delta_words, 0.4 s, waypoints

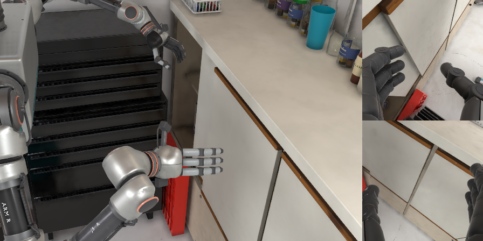R 74 731 883, 68 36 63, 73 -37 -57, 126, tips 0 -75 145, 23 74 147, 0 74 147, -23 74 147. L 21 835 1596, 66 61 -44, -66 18 -73, 52, tips 0 36 145, 23 -34 146, 0 -34 146, -23 -34 146. Base. Camera 1930, 3 57 82, 100 -6 0

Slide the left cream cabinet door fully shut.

R right 0 tipaway 0 L right 36 down 55 away 7 tipaway 15 cw 4 tipleft 7 open 1t500500500i500499500m500499500r500499500 B500500500
